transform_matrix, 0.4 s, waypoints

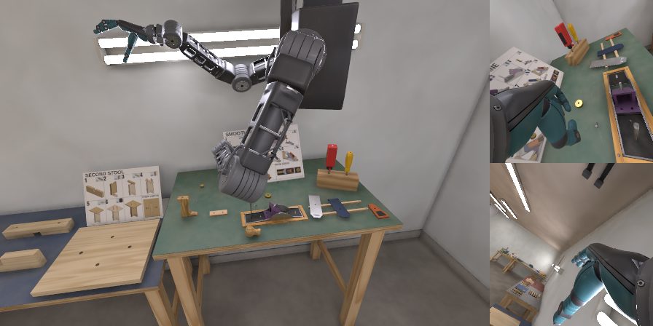R 720 126 698, 75 34 -57, 52 24 82, 96, tips 15 -12 123, 21 106 124, 4 106 125, -13 107 122. L 242 53 113, -3 3 -100, 61 79 0, 10, tips 17 -29 106, 18 -65 108, 6 -43 74, -10 -41 66. Base. Camera -17 857 680, 29 -83 -47, -95 -30 -5
right matrix: -0.420 0.517 0.746 0.720 0.908 0.240 0.345 0.126 -0.001 0.822 -0.570 0.698; gripper: 0.096; thumb: 0.015 -0.012 0.123; index: 0.021 0.106 0.124; middle: 0.004 0.106 0.125; ring: -0.013 0.107 0.122
left matrix: -0.788 0.615 -0.032 0.242 0.614 0.789 0.030 0.053 0.044 0.004 -0.999 0.113; gripper: 0.010; thumb: 0.017 -0.029 0.106; index: 0.018 -0.065 0.108; middle: 0.006 -0.043 0.074; ring: -0.010 -0.041 0.066
base: 0.000 0.000 0.000

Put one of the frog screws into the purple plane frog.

right matrix: -0.420 0.517 0.746 0.720 0.907 0.240 0.345 0.126 0.000 0.821 -0.570 0.698
left matrix: -0.400 0.916 -0.018 0.236 0.916 0.400 0.030 0.052 0.034 -0.004 -0.999 0.088; middle: 0.006 -0.043 0.075; ring: -0.010 -0.041 0.065
